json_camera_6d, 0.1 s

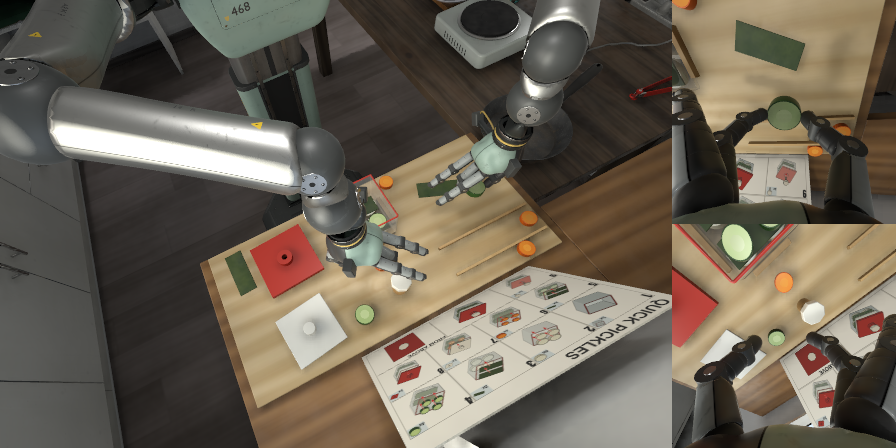R 58 75 638, 27 43 86, 95 0 -30, 52, tips 0 -35 145, 23 103 129, 0 34 147, -23 100 132. L 306 -85 734, -1 46 89, 97 -22 12, 37, tips 0 28 145, 23 -96 135, 0 -26 147, -23 -96 135. Base. Camera 761, -10 -43 -90
{"right": {"position": [0.058, 0.075, 0.638], "rotation": [0.125, -0.903, 0.412, 0.954, -0.004, -0.299], "gripper": 0.052, "thumb": [0.000, -0.035, 0.145], "index": [0.023, 0.103, 0.129], "middle": [0.000, 0.034, 0.147], "ring": [-0.023, 0.100, 0.132]}, "left": {"position": [0.306, -0.085, 0.734], "rotation": [-0.255, -0.860, 0.441, 0.967, -0.224, 0.124], "gripper": 0.037, "thumb": [0.000, 0.028, 0.145], "index": [0.023, -0.096, 0.135], "middle": [0.000, -0.026, 0.147], "ring": [-0.023, -0.096, 0.135]}, "base": [0.000, 0.000, 0.000]}

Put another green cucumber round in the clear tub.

{"right": {"position": [0.055, 0.124, 0.641], "rotation": [0.066, -0.903, 0.425, 0.979, -0.024, -0.203], "gripper": 0.052, "thumb": [0.000, -0.036, 0.145], "index": [0.023, 0.103, 0.129], "middle": [0.000, 0.034, 0.147], "ring": [-0.023, 0.104, 0.128]}, "left": {"position": [0.264, -0.094, 0.707], "rotation": [-0.171, -0.884, 0.435, 0.984, -0.129, 0.125], "gripper": 0.022, "thumb": [0.000, 0.024, 0.144], "index": [0.023, -0.096, 0.135], "middle": [0.000, -0.021, 0.146], "ring": [-0.023, -0.096, 0.135]}, "base": [0.000, 0.000, 0.000]}
